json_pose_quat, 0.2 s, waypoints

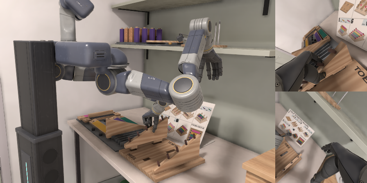R 430 -426 453, 0 0 -100, 100 0 0, 96, tips 15 -12 123, 21 106 124, 4 106 125, -13 107 122, -28 104 102. L 487 -104 115, 1 0 -100, -25 -97 0, 14, tips 15 -31 124, 24 -60 125, 6 -60 125, -10 -43 56, -22 -42 51. Base. Camera -504 -848 604, 74 64 -21, 66 -75 2
{"right": {"position": [0.430, -0.426, 0.453], "rotation": [0.002, -0.707, -0.707, 0.000], "gripper": 0.096, "thumb": [0.015, -0.012, 0.123], "index": [0.021, 0.106, 0.124], "middle": [0.004, 0.106, 0.125], "ring": [-0.013, 0.107, 0.122], "little": [-0.028, 0.104, 0.102]}, "left": {"position": [0.487, -0.104, 0.115], "rotation": [0.002, -0.992, 0.128, -0.004], "gripper": 0.014, "thumb": [0.015, -0.031, 0.124], "index": [0.024, -0.060, 0.125], "middle": [0.006, -0.060, 0.125], "ring": [-0.010, -0.043, 0.056], "little": [-0.022, -0.042, 0.051]}, "base": [0.000, 0.000, 0.000]}

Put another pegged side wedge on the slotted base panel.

{"right": {"position": [0.430, -0.427, 0.453], "rotation": [0.001, -0.707, -0.707, 0.000]}, "left": {"position": [0.488, -0.103, 0.101], "rotation": [-0.003, -0.992, 0.129, 0.001], "gripper": 0.000, "thumb": [0.017, -0.052, 0.117], "index": [0.022, -0.051, 0.122], "middle": [0.006, -0.050, 0.120], "little": [-0.021, -0.041, 0.052]}}
